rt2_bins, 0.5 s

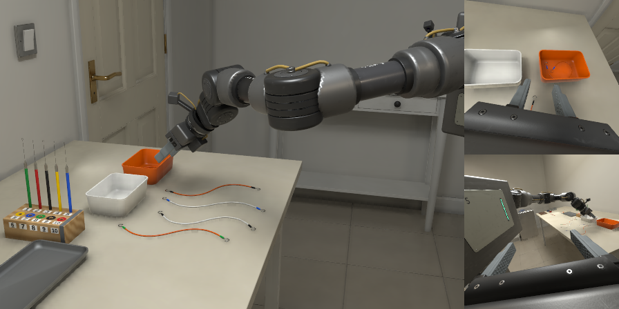R 347 -115 291, -25 97 -7, 97 26 5, 110. L 638 575 98, 69 20 -70, 28 -96 0, 44. Camera -382 1350 533, 67 -66 -32, -70 -72 1

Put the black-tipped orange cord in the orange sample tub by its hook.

0 128 128 128 128 128 128 0 114 126 109 129 128 119 152
